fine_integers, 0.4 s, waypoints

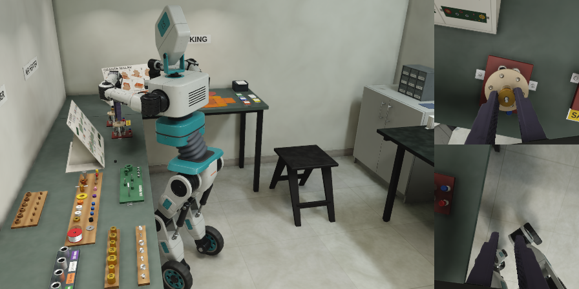R 334 -183 182, 0 0 -100, -71 -71 0, 26. L 530 -51 117, 0 0 -100, 88 -48 0, 25. Base. Camera -1047 1640 899, 43 -81 -39, -88 -47 1
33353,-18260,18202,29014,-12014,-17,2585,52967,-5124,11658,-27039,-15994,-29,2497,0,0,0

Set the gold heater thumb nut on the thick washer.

33362,-18259,18193,29014,-12013,-19,2585,52955,-5125,11573,-31268,-3123,-30,1896,-6,3,2
